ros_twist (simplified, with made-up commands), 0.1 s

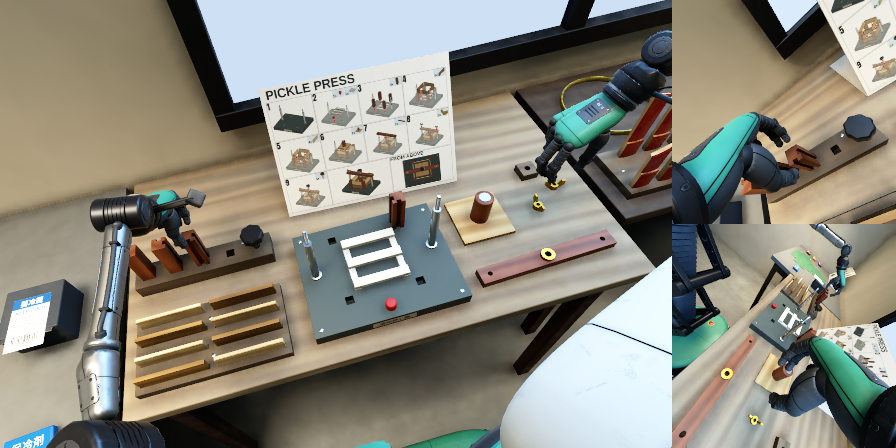R 494 -296 197, 0 0 -100, -4 100 0, 43, tips 15 18 125, 24 76 126, 6 76 126, -10 40 66, -22 39 60. L 617 427 148, 0 0 -100, -100 0 0, 41, tips 15 -18 125, 24 -74 125, 7 -75 126, -10 -40 66, -21 -39 60. Base. Camera 70 183 796, 59 -6 -81, -24 -97 -10

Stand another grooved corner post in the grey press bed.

right_twist: {linear: {x: 0.000, y: 0.000, z: 0.000}, angular: {x: 0.00, y: 0.00, z: 0.00}}
right_gripper: {position: 0.043}
right_thumb: {thumb_x: 0.000, thumb_y: 0.000, thumb_z: 0.000}
right_index: {index_x: 0.000, index_y: 0.000, index_z: 0.000}
right_middle: {middle_x: 0.000, middle_y: 0.000, middle_z: 0.000}
right_ring: {ring_x: 0.000, ring_y: 0.000, ring_z: 0.000}
right_little: {little_x: 0.000, little_y: 0.000, little_z: 0.000}
left_twist: {linear: {x: 0.008, y: -0.006, z: -0.042}, angular: {x: 0.00, y: 0.00, z: 0.00}}
left_gripper: {position: 0.041}
left_thumb: {thumb_x: 0.000, thumb_y: 0.000, thumb_z: 0.000}
left_index: {index_x: 0.000, index_y: 0.000, index_z: 0.000}
left_middle: {middle_x: 0.000, middle_y: 0.000, middle_z: 0.000}
left_ring: {ring_x: 0.000, ring_y: 0.000, ring_z: 0.000}
left_little: {little_x: 0.000, little_y: 0.000, little_z: 0.000}
cmd_vel: {linear: {x: 0.000, y: 0.000}, angular: {z: 0.00}}
